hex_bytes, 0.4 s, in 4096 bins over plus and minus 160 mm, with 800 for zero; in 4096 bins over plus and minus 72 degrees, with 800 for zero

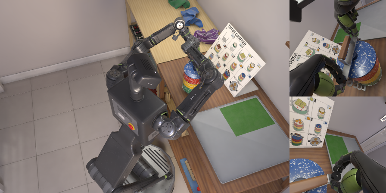R 307 1246 1105, 0 100 0, 91 0 -40, 22, tips 16 30 124, 24 65 124, 6 69 125, -10 40 60, -22 39 54. L 256 1244 1274, 0 100 0, -86 0 50, 20, tips 15 -29 124, 23 -66 126, 6 -63 125, -10 -42 57, -22 -41 52. Base. Camera 2286, -3 80 60, 100 4 0

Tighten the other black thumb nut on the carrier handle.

7F680B80780E7FE32EC228008008008017FE8018007F58058017FE80E8008008008087FD7FC800800800F237FE7EF7FF7FB81D80080180F801800800800800800800800800800
